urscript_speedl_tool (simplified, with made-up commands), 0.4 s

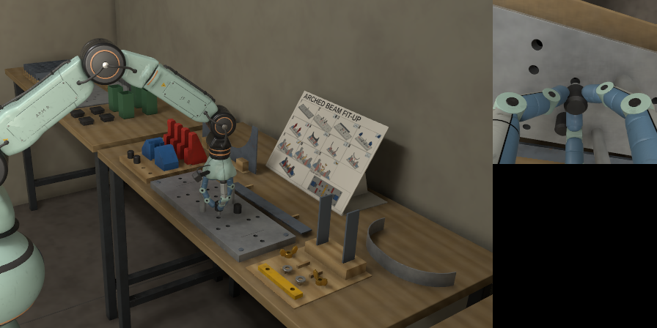R -51 777 1497, 0 100 1, -33 -1 94, 16, tips 0 -15 145, 14 8 146, -15 8 146. Base. Camera 1706, 1 40 92, 100 -4 0

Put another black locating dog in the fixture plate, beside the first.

speedl(in_tool([0.001, -0.001, 0.016, -0.05, -0.02, 0.00]), a=5)
rq_move(205)
set_thumb([0.000, 0.000, 0.000])
set_index([0.000, 0.000, 0.000])
set_middle([0.000, 0.000, 0.000])
set_base([0.000, 0.000, 0.000])
